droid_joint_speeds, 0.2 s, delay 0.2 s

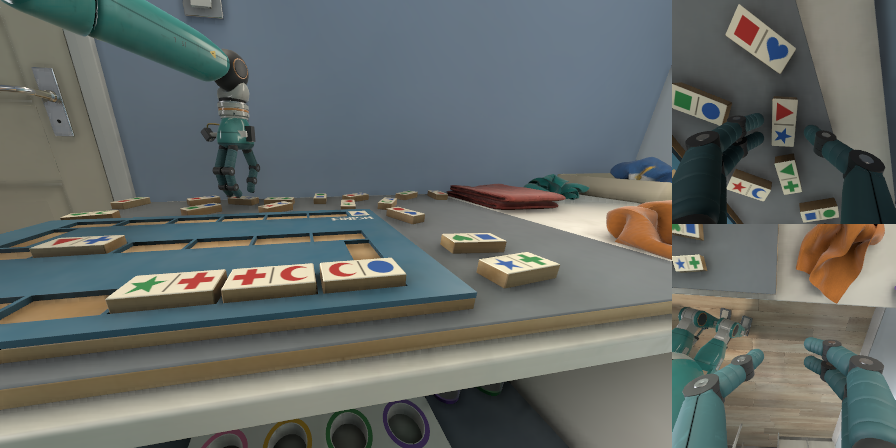R joints 126 120 -66 125 -60 107 -73, 335 -388 217, -1 0 -100, 37 -93 0, 44, tips 0 -31 146, 12 30 146, -12 30 147. L joints 123 56 -94 54 -74 84 14, 678 278 52, 0 1 -100, 99 -16 0, 44, tips 0 31 146, 12 -30 147, -12 -30 147. Torso joints 321. Base. Head 6 17. Camera 180 9 127, 95 10 -30, 10 -99 0

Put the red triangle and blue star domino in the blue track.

[0.00, 0.01, 0.00, 0.00, 0.00, 0.00, 0.00, 0.65, 0.000, 0.000, 0.000, 0.000, 0.000, 0.000, 0.000, 0.000, 0.000, -0.05, -0.01, 0.00, 0.01, -0.01, -0.06, 0.01, 0.75, 0.000, -0.011, 0.000, 0.000, 0.010, 0.000, 0.000, 0.010, 0.000, 0.000, 0.000, 0.000, 0.00, 0.00, 0.00]
